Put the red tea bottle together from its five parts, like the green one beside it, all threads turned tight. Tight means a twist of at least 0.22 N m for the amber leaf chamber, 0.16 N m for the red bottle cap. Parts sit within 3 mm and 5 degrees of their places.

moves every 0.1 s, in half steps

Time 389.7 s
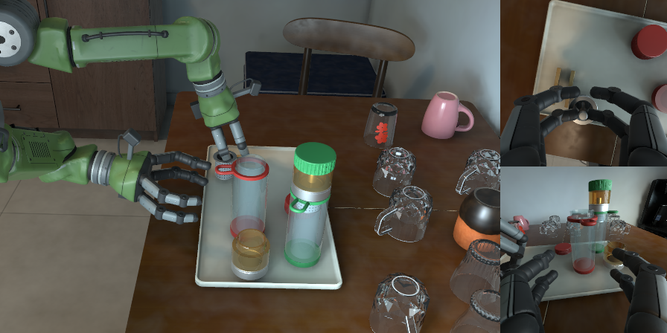C535 R483651437598517490490500401086t518449647i518551647m482551647r482449647e416591385 L500658480531595506518500402011t519515631i518488631m482486631r482513631e404591462

Lt500496500i500505500m500499500r500500499
L499500498t500496500i500505500m500499500r500500499
Lt500496500i500505500
Lt500496500i500504500
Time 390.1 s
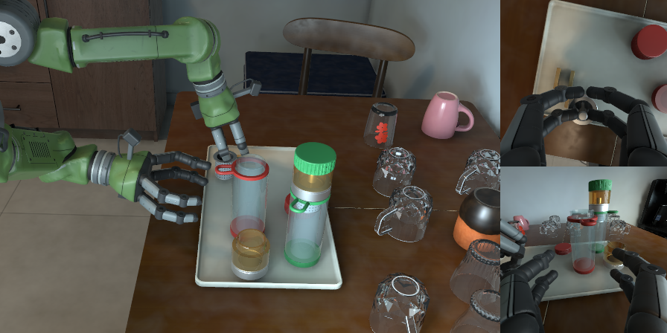C535 R483651437598517490490500401086t518449647i518551647m482551647r482449647e416591385 L500658480531595506518500402000t519510631i518494631m482485631r482514631e405591462

Lt500496500
Lt500496500
Lt500496500
Lt500499499i500504498m500503499r500497499
Lt500500498i500505497m500504498
Lt500499497i500506497m500505498r500496498
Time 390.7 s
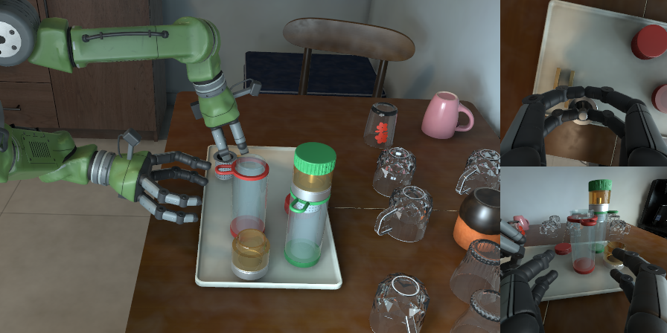C535 R483651437598517490490500401086t518449647i518551647m482551647r482449647e416591385 L500658480531595506518500402000t519508631i518495631m482486631r482513630e405591462

Lt500498498
hold
Lr500496499
hold
Lt500498499i500503498
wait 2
L499486498
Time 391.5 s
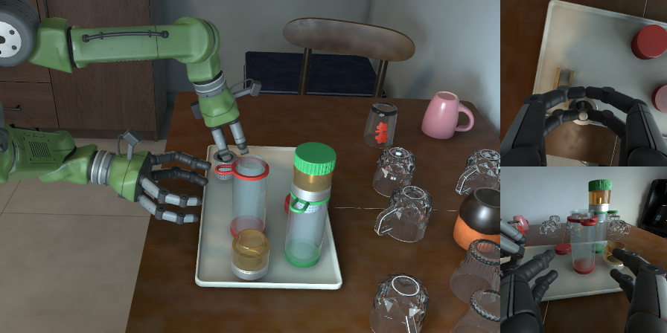C535 R483651437598517490490500401086t518449647i518551647m482551647r482449647e416591385 L500658480531595506518500402000t519508630i518496631m482486631r482513631e404591462

L499472498t500499499
L501460491
L503454482
L506446471500504500500
